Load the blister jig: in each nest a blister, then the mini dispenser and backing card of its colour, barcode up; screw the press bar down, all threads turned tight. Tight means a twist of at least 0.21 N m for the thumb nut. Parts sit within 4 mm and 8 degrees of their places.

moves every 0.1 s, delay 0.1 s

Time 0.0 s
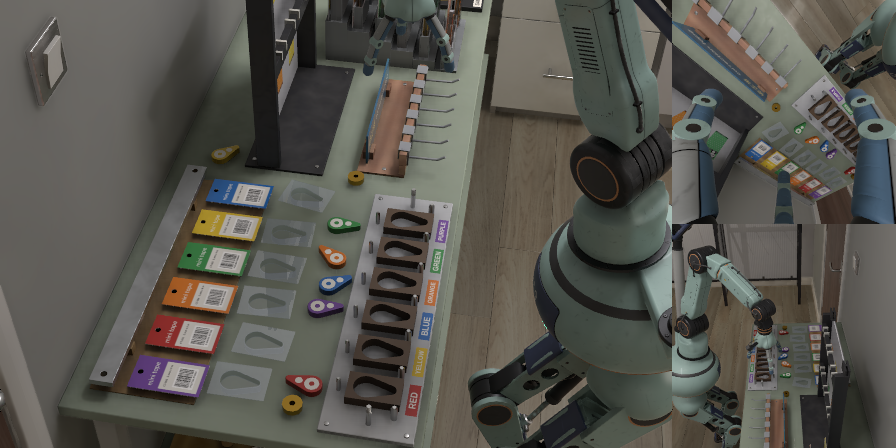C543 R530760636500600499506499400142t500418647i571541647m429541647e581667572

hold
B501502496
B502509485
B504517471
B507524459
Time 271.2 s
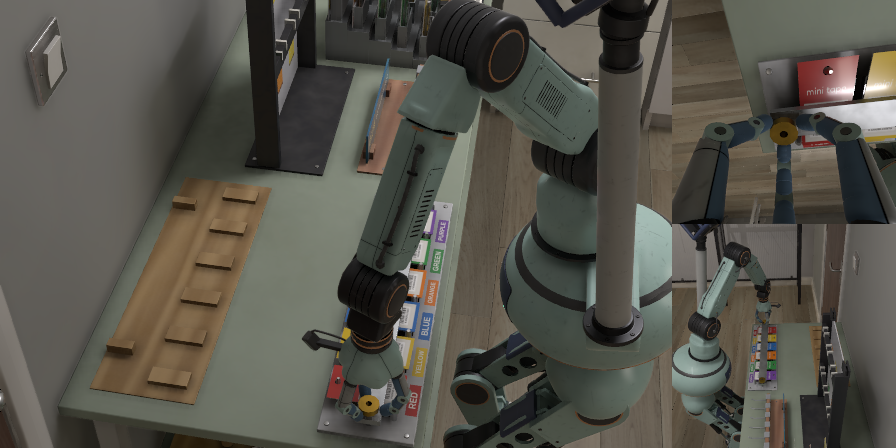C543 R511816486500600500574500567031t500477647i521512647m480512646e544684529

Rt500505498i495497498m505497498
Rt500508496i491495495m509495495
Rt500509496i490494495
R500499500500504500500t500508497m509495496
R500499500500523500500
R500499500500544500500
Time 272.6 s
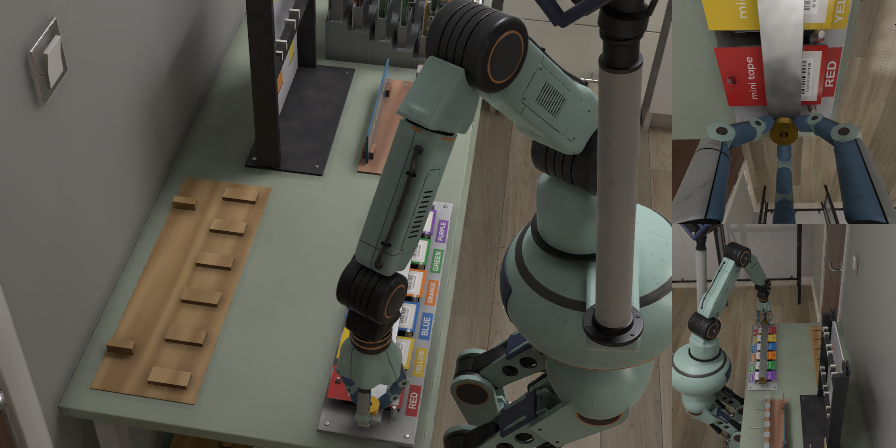C543 R510816486501600500566500425027t500478646i519511646m482511646e543684529

R501500501500557500500
R501499501500556500500
R501499500500556500500
R500499500500556500500m508493496
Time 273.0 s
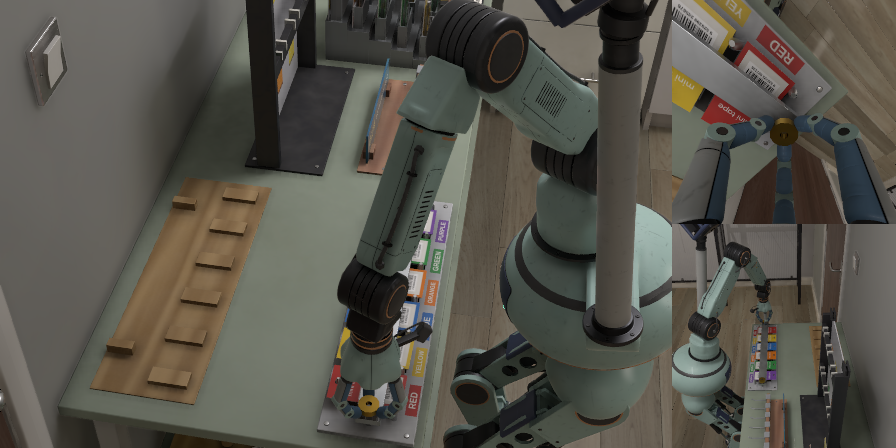C543 R511816487500600500488500401027t500479646i518511646m481511646e543684529

R500499500500557500500
R501500500500556500500
R501500500499556500500
R500499500499556500500
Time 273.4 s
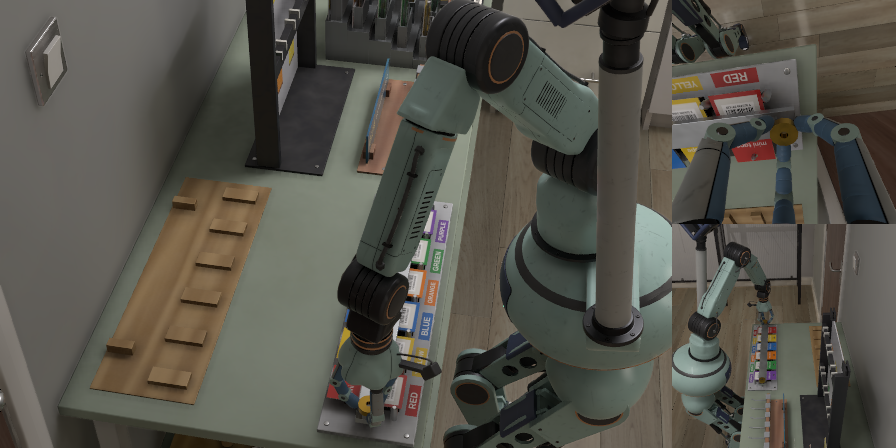C543 R511816486500600501413501451027t500479646i518511646m481511646e543684528

R500499500500556500500
R501500500500556500500
R501500500500556500500
R500499500500556500500
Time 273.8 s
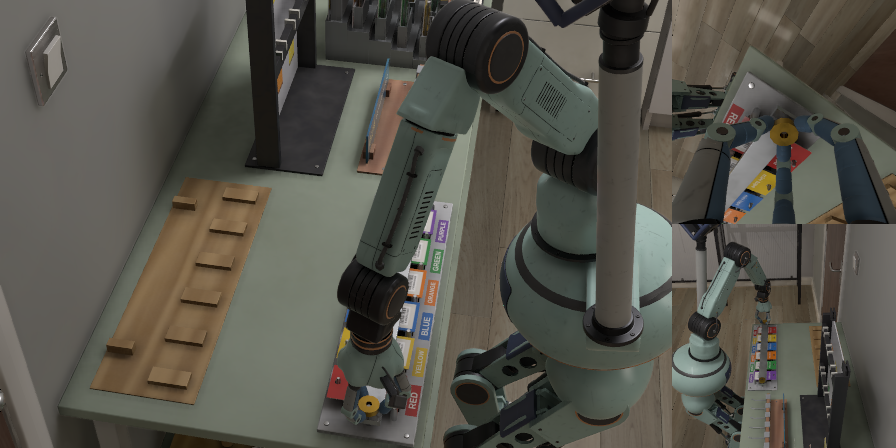C543 R511816486500600501403500523027t500479646i518511646m481511646e543684528

R500499500500556500500
R501499500500556500500
R501500500500556500500
R500500500500555500500
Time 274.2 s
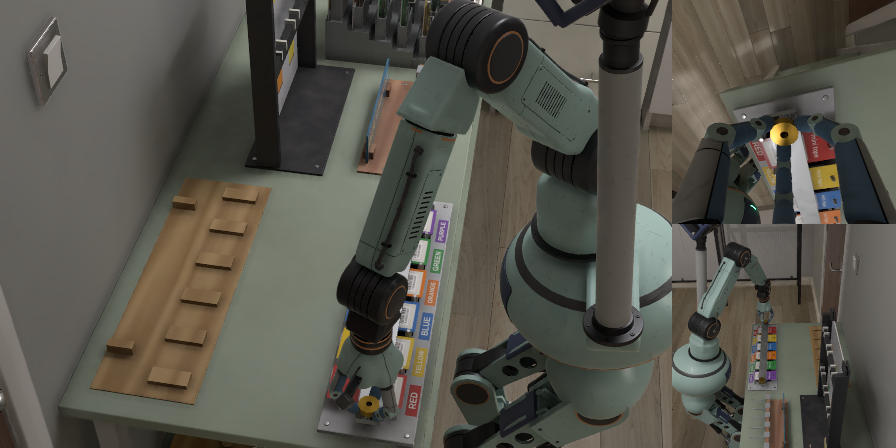C543 R511816486501600501461500592027t500479646i519511646m481511646e543684528

R500499500500556500500
R500499500500552500500m509495496
R501500500500533500500
R501499500500511500500
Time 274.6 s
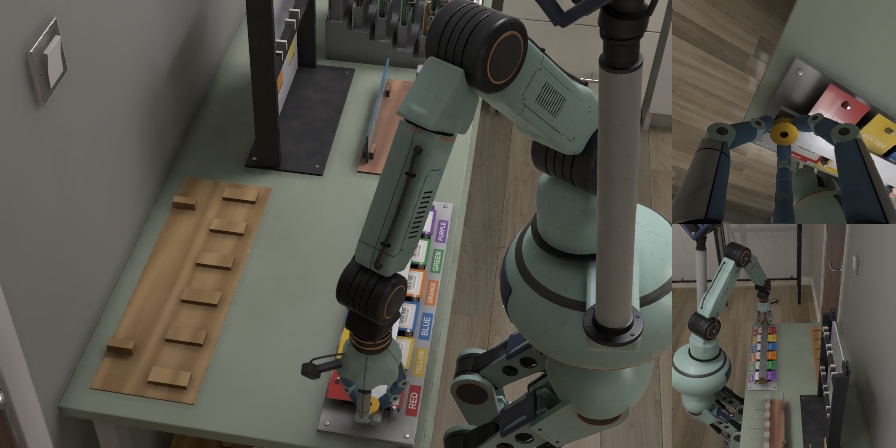C543 R511816486501600500531499595027t500479646i519511646m482511646e543684528

R500499500500502500500
hold
Rt500506497i493496497m506495497
R500499500500497501500t500502499i498499499m502498499
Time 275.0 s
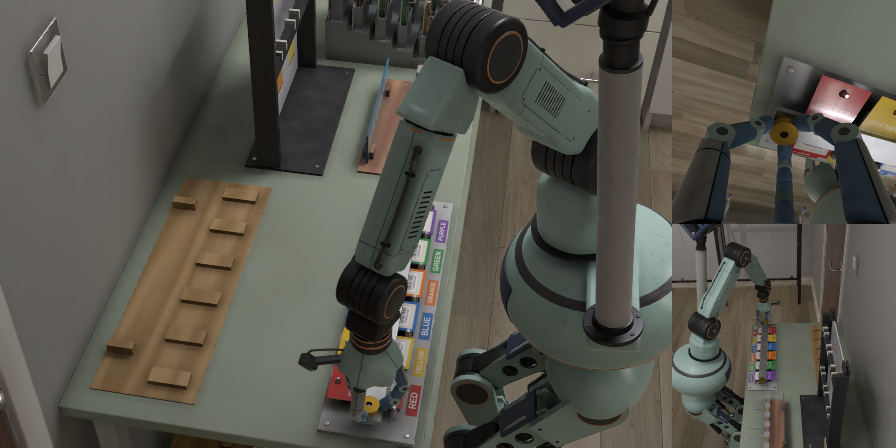C543 R511816486501600500540500592027t500479646i519511646m482511646e543684529

R500499500500491500500t500499500i501500500m499501500
R500500500500473500500t500497500i503501500m497502500
R500500500500455500500t500496500i504502500m497502500
R501500500500446500500
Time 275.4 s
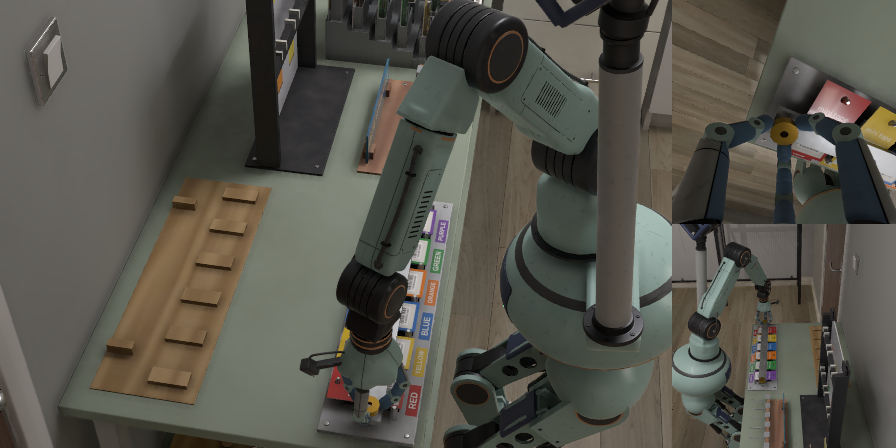C543 R511816486501600500513500599032t500476646i521512646m480512646e543684528

R500500500500445500500t500497500i501501500m498501500
R500500501500445500500i501501500m498501500
R500500501500444500500
R500500500500444500500
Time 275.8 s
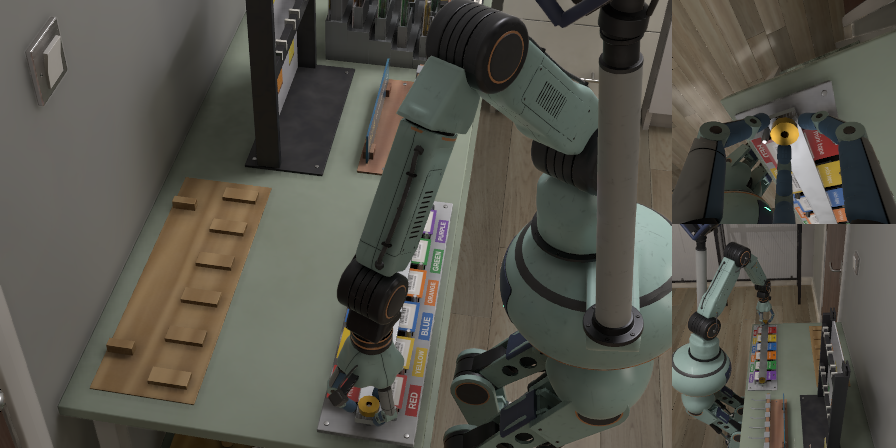C543 R511816487501600500444500583038t500473646i523513646m478513646e543684529

R500500500500444500500m499500500
R500500500500445500500
R500500500500445500500
R500500500500445500500
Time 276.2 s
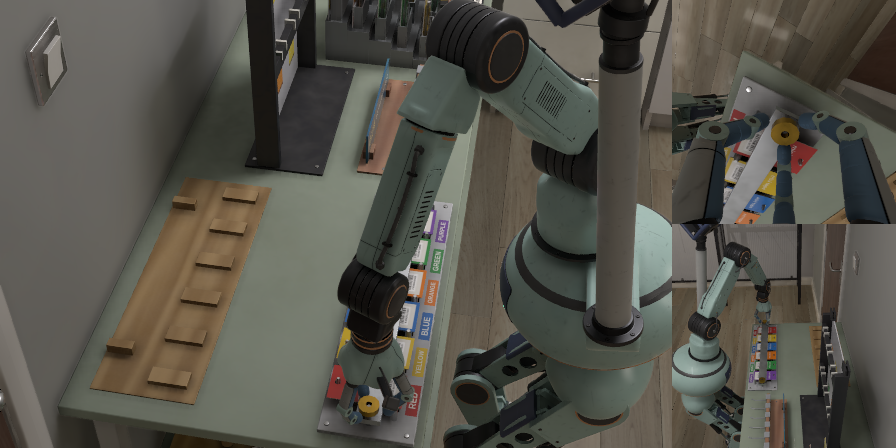C543 R511816487500600500400500505039t500472646i524514646m476514646e543684529

R500500500500444500500
R500500500500444500500
R500500500500445500500
R500500500500444500500
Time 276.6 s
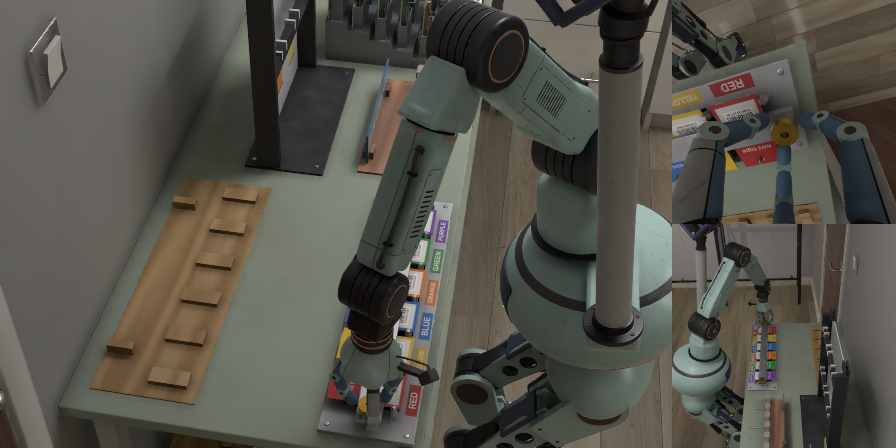C543 R511816487500600500429500429039t500472646i524514646m476514646e543684529

R500500500500444500500
R500500500500445500500
R500500500500445500500
R499500500500445500500
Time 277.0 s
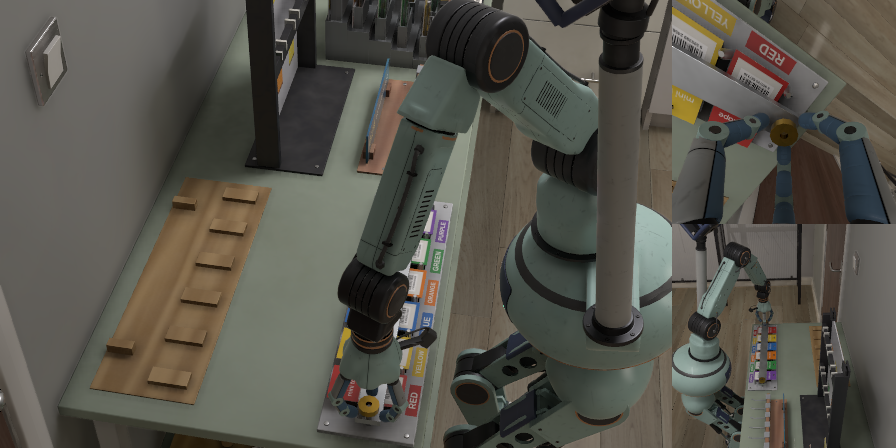C543 R511816487500600500494500400039t500472646i524514646m476514646e543684529

R499500500500445500500
R500500500500444500500
R501500500500444501500
R501500500500445501500
